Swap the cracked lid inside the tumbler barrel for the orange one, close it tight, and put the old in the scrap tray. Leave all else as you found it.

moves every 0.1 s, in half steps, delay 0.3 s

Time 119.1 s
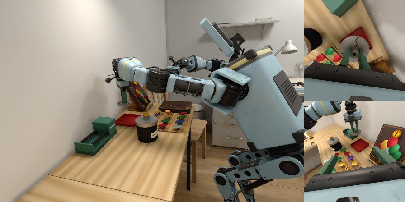C519 R516560547429534438434500575110e626555609 L457585502500600499456501590025e507542444

L510558512500474500500
L507552509501486502500
L504544505500496500500
L500526500
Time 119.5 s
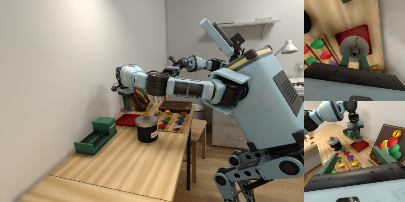C519 R516560547429534438434500575110e626555609 L460597506501600500433500575025e506546444

L500508500500500500500
hold
hold
hold
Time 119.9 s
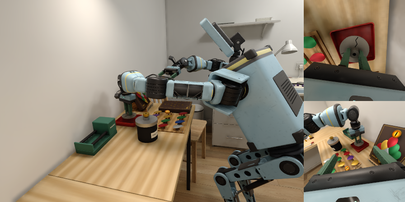C519 R516560547429534438434500575110e626555609 L460607507501600500429500570025e505550444

hold
L500524500
Re500500500 L500546500e498524499
L500544500
L498528501
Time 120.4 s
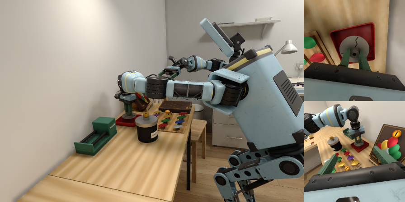C519 R516560547429534438434500575110e626555609 L460607507500600500428500570025e505549444

L500514500
L500506500500500500520
L500504500
hold
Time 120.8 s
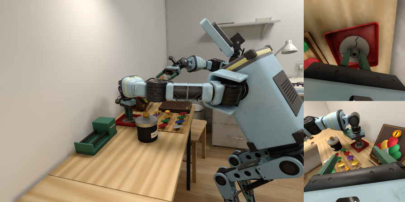C519 R516560547429535438434500575110e626555609 L460615507500600500428500570025e505553444

hold
hold
hold
L500472500
